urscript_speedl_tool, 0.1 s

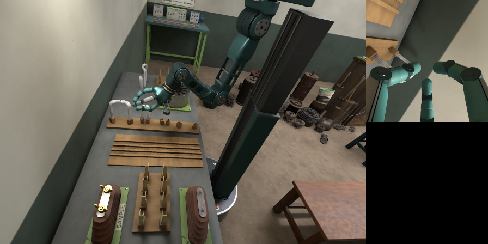R -131 496 681, -88 46 -15, -46 -89 -2, 24, tips 0 -20 153, 17 10 152, -18 10 152. Base. Camera 699, 10 64 76, 99 -16 0

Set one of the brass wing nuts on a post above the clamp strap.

speedl(in_tool([-0.166, 0.056, 0.017, -0.17, -0.69, 1.09]), a=5)
rq_move(214)
set_thumb([0.000, 0.000, 0.000])
set_index([0.000, 0.000, 0.000])
set_middle([0.000, 0.000, 0.000])
set_base([0.000, 0.000, 0.00])
